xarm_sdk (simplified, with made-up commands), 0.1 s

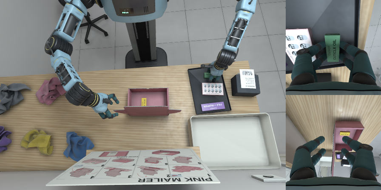R 585 -125 1029, 8 34 -94, -100 4 -7, 42, tips 19 -29 131, 19 29 131, -19 29 131, -19 -29 131. L 364 424 822, 0 0 -100, -99 14 0, 28, tips 19 20 131, 19 -24 131, -19 -23 131, -19 21 131. Base. Camera 745 79 1793, -27 -8 -96, 3 100 -9
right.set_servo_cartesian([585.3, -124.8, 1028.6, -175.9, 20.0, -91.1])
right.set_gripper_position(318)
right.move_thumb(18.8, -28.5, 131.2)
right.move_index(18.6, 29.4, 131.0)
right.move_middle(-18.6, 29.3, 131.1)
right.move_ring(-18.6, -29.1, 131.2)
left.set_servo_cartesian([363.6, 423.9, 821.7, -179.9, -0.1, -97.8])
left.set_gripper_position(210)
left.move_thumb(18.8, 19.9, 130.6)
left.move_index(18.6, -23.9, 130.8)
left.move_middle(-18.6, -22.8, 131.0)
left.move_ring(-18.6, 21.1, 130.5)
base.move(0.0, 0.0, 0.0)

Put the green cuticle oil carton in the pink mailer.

right.set_servo_cartesian([585.2, -124.8, 1028.7, -175.9, 20.0, -91.1])
right.set_gripper_position(322)
right.move_thumb(18.8, -28.7, 131.2)
right.move_index(18.6, 29.9, 131.7)
right.move_middle(-18.6, 29.5, 131.0)
right.move_ring(-18.6, -29.4, 131.2)
left.set_servo_cartesian([366.1, 421.0, 849.7, -180.0, -0.2, -99.3])
left.set_gripper_position(97)
left.move_thumb(18.8, 4.8, 125.3)
left.move_index(18.6, -0.5, 122.2)
left.move_middle(-18.6, 0.4, 122.3)
left.move_ring(-18.6, 0.1, 123.1)
